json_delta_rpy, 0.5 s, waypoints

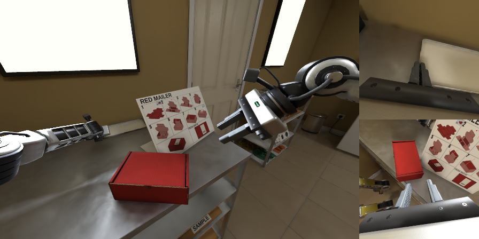R 413 -132 1084, 31 61 -72, 95 -13 29, 40. L 733 446 879, 71 41 -58, 50 -86 0, 3. Base. Camera 132 -3 1258, 90 -2 -43, -3 -100 0

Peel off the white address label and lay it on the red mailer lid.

{"right": {"position": {"x": 0.2, "y": 0.2, "z": 0.0}, "grip": 0.35}, "left": {"position": {"x": -25.6, "y": 6.1, "z": 55.6}, "rotation": {"roll": 1.6, "pitch": 1.5, "yaw": -0.8}, "grip": 0.27}}
